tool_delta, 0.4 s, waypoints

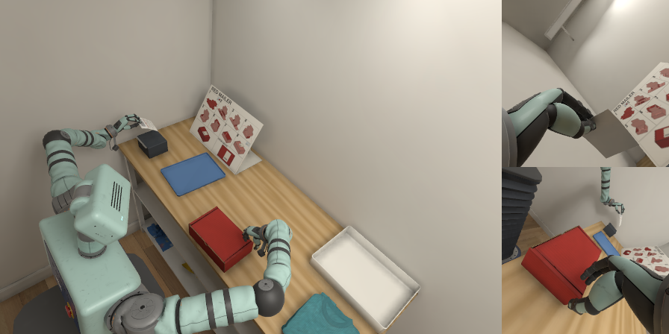R 122 1092 680, 0 100 0, -69 0 73, 37, tips 13 14 105, 18 64 105, 4 64 105. L -434 1010 1260, 71 37 60, -29 93 -24, 0, tips 13 -34 104, 18 -43 105, 4 -47 105. Base. Camera 2012, 8 70 71, 99 -11 0

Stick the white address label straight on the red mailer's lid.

R500505503500500500501t500500500i500500500m500501500 L651503497500500493500t501497499i500502499m500501499 B500500500
